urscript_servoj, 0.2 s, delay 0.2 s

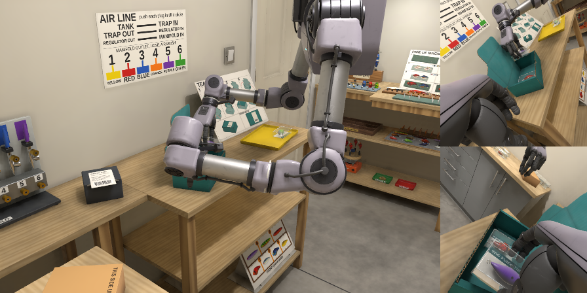R joints 3 20 94 -124 85 107, 404 -191 114, 0 0 -100, 27 96 0, 50, tips 15 13 124, 23 79 125, 5 78 125, -12 43 55, -28 40 50. L joints -1 30 99 -108 80 110, 391 209 163, 4 -13 -99, -29 95 -14, 31, tips 15 -23 125, 23 -70 126, 5 -70 125, -11 -40 66, -27 -38 59. Torso joints 776. Base. Camera 186 1119 638, 12 -92 -38, -99 -13 0
servoj([0.0460, 0.3559, 1.6384, -2.1696, 1.4847, 1.8723]) # right
rq_move(121) # right
set_thumb([0.015, 0.013, 0.124]) # right
set_index([0.023, 0.079, 0.125]) # right
set_middle([0.005, 0.078, 0.125]) # right
set_ring([-0.012, 0.043, 0.055]) # right
set_little([-0.028, 0.040, 0.050]) # right
servoj([-0.0169, 0.5174, 1.7265, -1.8875, 1.3956, 1.9235]) # left
rq_move(171) # left
set_thumb([0.015, -0.023, 0.125]) # left
set_index([0.023, -0.070, 0.126]) # left
set_middle([0.005, -0.070, 0.125]) # left
set_ring([-0.011, -0.040, 0.066]) # left
set_little([-0.027, -0.038, 0.059]) # left
set_torso([0.776])
set_base([0.000, 0.000, 0.0000])

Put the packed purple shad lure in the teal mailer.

servoj([0.1026, 0.2694, 1.5877, -2.2411, 1.5603, 1.7856]) # right
rq_move(160) # right
set_thumb([0.018, 0.038, 0.120]) # right
set_index([0.022, 0.067, 0.123]) # right
set_middle([0.005, 0.067, 0.122]) # right
set_little([-0.027, 0.040, 0.051]) # right
servoj([-0.0166, 0.5179, 1.7248, -1.8849, 1.3953, 1.9223]) # left
set_index([0.022, -0.070, 0.126]) # left
